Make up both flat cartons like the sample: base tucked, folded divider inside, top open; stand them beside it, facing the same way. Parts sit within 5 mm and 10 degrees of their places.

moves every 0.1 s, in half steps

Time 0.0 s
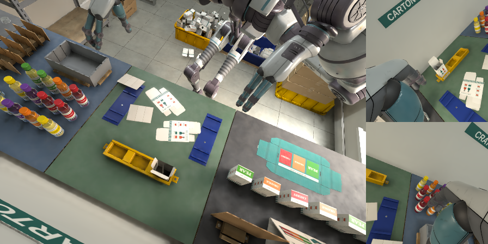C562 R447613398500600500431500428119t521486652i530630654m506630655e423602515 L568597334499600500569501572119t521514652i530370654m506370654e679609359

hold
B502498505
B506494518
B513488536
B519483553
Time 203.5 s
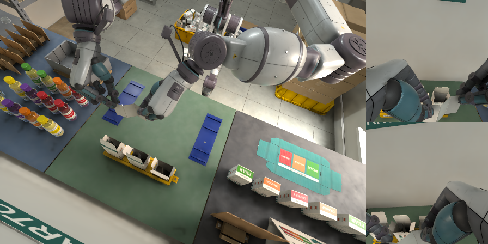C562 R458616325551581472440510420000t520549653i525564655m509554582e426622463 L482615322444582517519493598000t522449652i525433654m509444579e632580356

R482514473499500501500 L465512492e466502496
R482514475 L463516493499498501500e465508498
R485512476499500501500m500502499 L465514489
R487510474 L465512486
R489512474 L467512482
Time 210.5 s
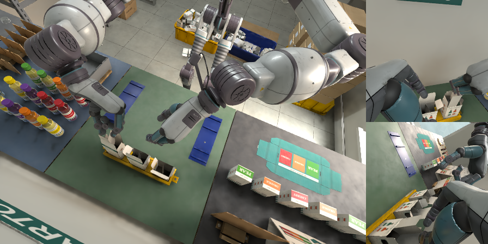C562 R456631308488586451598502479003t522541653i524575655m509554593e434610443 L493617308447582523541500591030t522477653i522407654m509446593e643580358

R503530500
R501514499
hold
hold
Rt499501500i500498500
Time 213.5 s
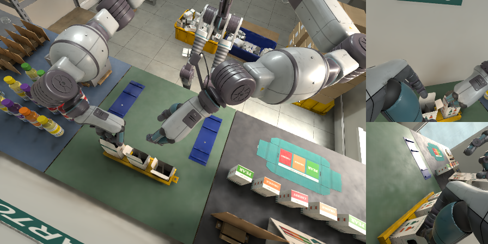C562 R456653306500593462600497493000t521547653i525564655m509554581e445610432 L494617308447582523541500591030t522477653i522407654m509446593e643580358

Rt500498500i499509502
Rt500493500i499511499m500500503
R499508499t500488500i499515498m500500504
Rt499485500i497522497m500500511
Rt499486500i497525498m499500510
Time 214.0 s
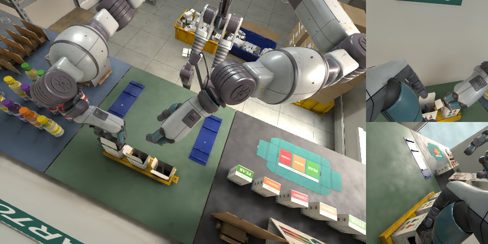C562 R455654306500593462600497493000t522542652i525571651m509554586e445610432 L493617308447582523541500591030t522477653i522407654m509446593e643580358

Rt499485501i497524501
Rt499493503i498514504m500501502
Rt500495503i499505505
Ri499501505
Rt500500501i499505502m500500499
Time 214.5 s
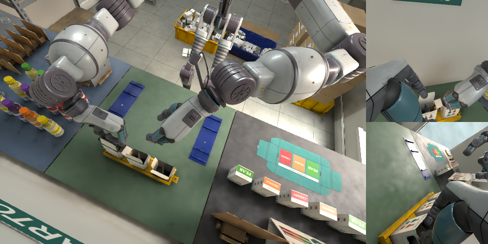C562 R455653306501593462600496493004t522541652i524577654m509555593e445610432 L494617308447582523541500591030t522477653i522407654m509446593e643580358

Rt500506499i500497499m500499496
Rt500509498i501495498
Rt500505498i500497499m500499496
Rt500500499m500500496
Rt500500501i499504502m500500496
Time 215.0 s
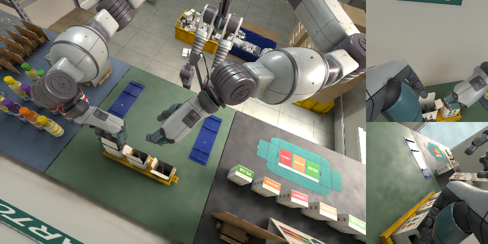C562 R455654306500593462600497493000t522549650i525572652m509554587e445610432 L493617308447582523541500591030t522477653i522407654m509446593e643580358

Rt500494502i499506502m500500496
Rm500500496
Rt500493501
Rt500493501i499506501m500501499
Rt500493502i499507502m500501501
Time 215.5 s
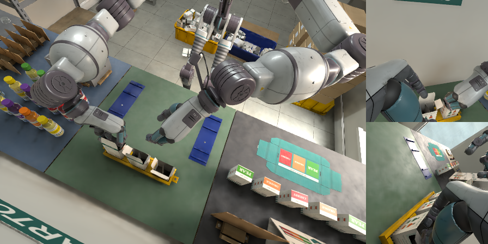C562 R455654306500593462600497493000t522546651i524573653m509554583e445610432 L494617308447582523541500591030t522477653i522407654m509446593e643580358

Rt500493502m500500503
hold
Rt500492502i499507502m500499504
Rt500490502m500500506
Rt499490502i499508502m500500506
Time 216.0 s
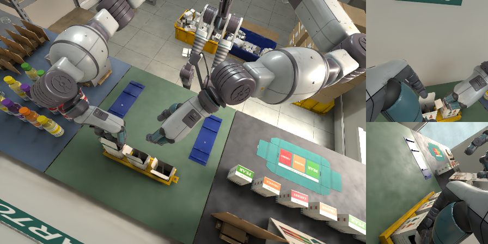C562 R455654306500593462600497493000t522545651i524573654m509554589e445610432 L494617308447582523541500591030t522477653i522407654m509446593e643580358

Rt499489502i499509501m500500503
Rt499487502i499511501m499501502
Rt499485503i498512502
Rt499484503i498514503
Rt499483503i498515503m500500501
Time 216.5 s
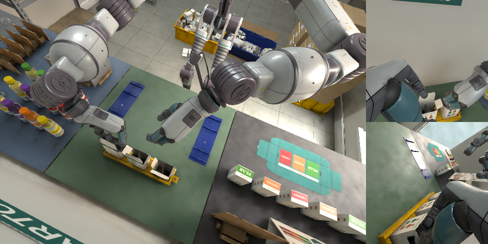C562 R456653306500593462600497493003t522541652i524575654m508555593e445610432 L494617308447582523541500591030t522477653i522407654m509446593e643580358

Rt499483502i498515502
Rt498483502i498515502
Rt498482502i498516502
Rt498481502i498518502
Rt497480502i497519502
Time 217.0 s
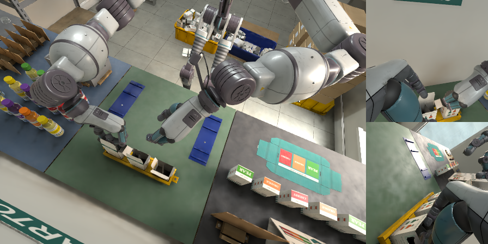C562 R456653306500593462600497493005t522540652i524576654m508554593e445610432 L494617308447582523541500591030t522477653i522407654m509446593e643580358

Rt497479502i497520502
Rt497478502
Ri497521503
Rt497477503i497522503
Rt497476503i497524503
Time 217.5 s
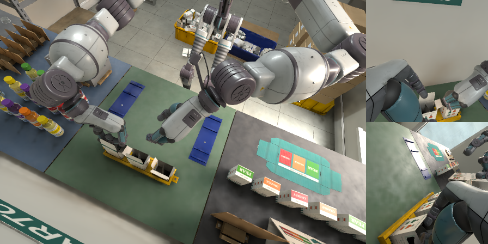C562 R456653306500593462600497493006t522540652i524577654m508554593e445610432 L494617308447582523541500591030t522477653i522407654m509446593e643580358

Rt497475503i497524502
Rt498474503i497524502
Ri497524502
Rt498474502i497525502
R500512497
